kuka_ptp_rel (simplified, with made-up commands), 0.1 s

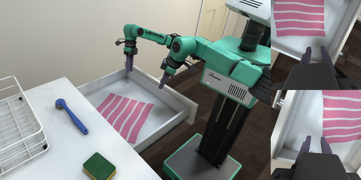R joints -55 56 79 116 92 -104 -116, 276 -504 921, 20 18 -96, 90 35 26, 27. L joints 111 1 -84 102 108 -71 47, 321 -204 1008, 0 -35 -94, -83 -52 20, 26. Torso joints 688. Camera 849 239 1500, -50 -61 -62, -77 64 0

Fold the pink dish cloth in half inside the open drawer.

R: PTP_REL {A1 1.67, A2 4.73, A3 -3.54, A4 -3.87, A5 -0.51, A6 0.17, A7 -0.03}
L: PTP_REL {A1 -1.00, A2 -1.47, A3 -1.70, A4 1.07, A5 -3.18, A6 3.04, A7 -1.17}
SET_torso({t1 -1.0})
